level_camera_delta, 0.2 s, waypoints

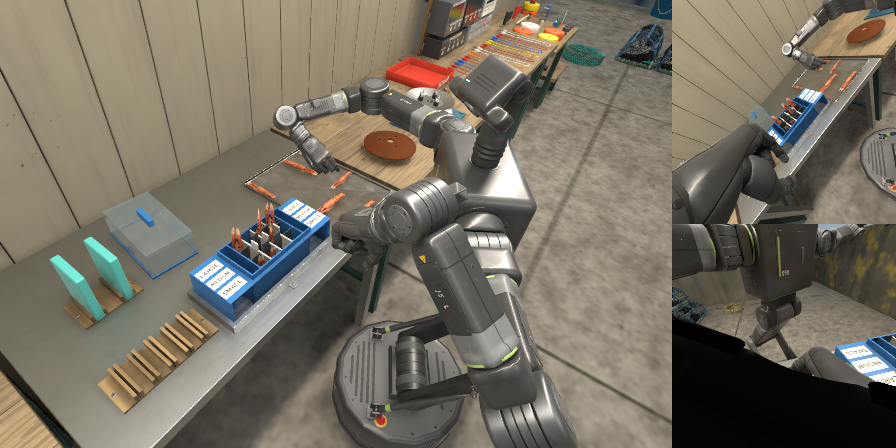R 52 752 1090, 57 78 27, 43 0 -90, 9, tips 15 29 125, 15 63 125, 6 44 74, -10 40 66, -21 39 60. L 84 517 475, 0 100 0, 57 0 -82, 9, tips 15 -30 124, 16 -65 126, 6 -43 74, -10 -40 66, -21 -40 59. Base. Camera 1753, 5 68 73, 100 -7 0

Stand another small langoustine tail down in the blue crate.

R504523516500480501501t500500500i499501501m500500501r500500500l500500500 L500500500500500500501t500500500i501500500m500500500r500499500l500500499 B500500500
